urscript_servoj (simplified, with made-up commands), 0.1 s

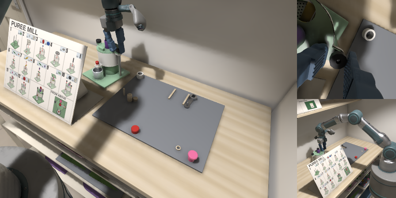R joints -18 47 72 -11 63 -167, 680 167 159, 4 -17 -99, 17 -97 17, 30. Torso joints 234. Base. Camera 113 -322 546, 64 36 -68, 54 -84 6
servoj([-0.3156, 0.8144, 1.2535, -0.1942, 1.0955, -2.9131])
rq_move(169)
set_torso([0.234])
set_base([0.000, 0.000, 0.0000])

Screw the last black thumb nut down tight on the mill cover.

servoj([-0.3174, 0.8162, 1.2539, -0.1945, 1.0963, -2.9024])
rq_move(217)
set_base([0.000, 0.000, -0.0004])
